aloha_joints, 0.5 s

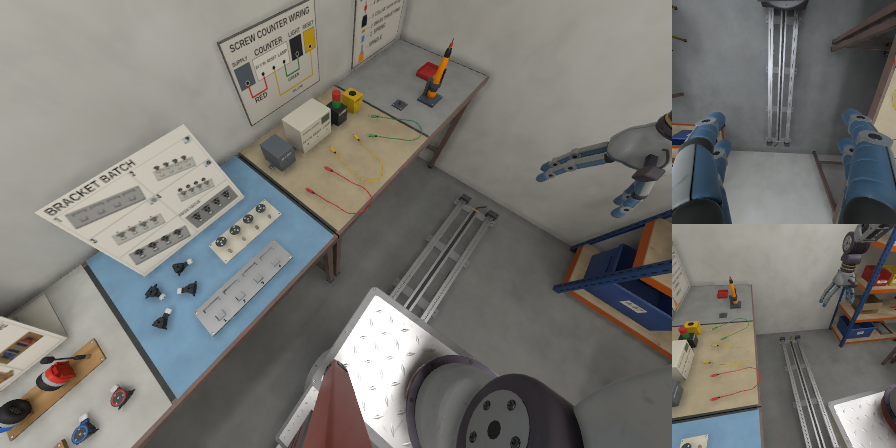R joints 3 27 108 0 45 -93, 708 -28 357, 0 0 -100, 0 100 0, 126, tips 18 -74 147, 18 74 147, -18 74 147, -18 -74 147. Torso joints 555. Base. Head 37 64. Camera 167 227 754, 35 26 -90, 60 -80 0
[0.053, 0.467, 1.888, -0.001, 0.787, -1.624, 1.00, 0.018, -0.074, 0.147, 0.018, 0.074, 0.147, -0.018, 0.074, 0.147, -0.018, -0.074, 0.147, 0.555, 0.000, 0.000, 0.000, 0.641, 1.115]

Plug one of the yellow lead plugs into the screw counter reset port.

[0.053, 0.467, 1.887, 0.000, 0.787, -1.624, 1.00, 0.018, -0.074, 0.147, 0.018, 0.074, 0.147, -0.018, 0.074, 0.147, -0.018, -0.074, 0.147, 0.555, 0.081, -0.007, 0.197, 0.641, 1.115]
